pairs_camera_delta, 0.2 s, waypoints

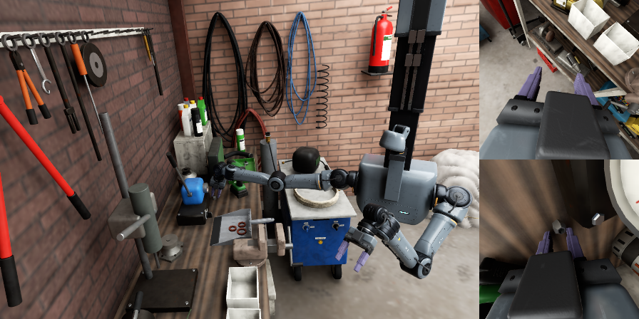R -154 228 1907, -18 84 51, -96 -26 8, 30. L 390 371 1066, -56 81 -16, -62 -28 73, 66. Base. Camera 1015, -8 -91 -42

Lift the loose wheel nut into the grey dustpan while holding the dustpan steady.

R: position x=+12 y=-2 z=+0 rotation rx=+0.3 ry=+0.2 rz=-3.4 grip=-1 | L: rotation rx=+0.1 ry=-0.1 rz=+0.0 | base forward=+0 left=+0 turn_left=+0.0
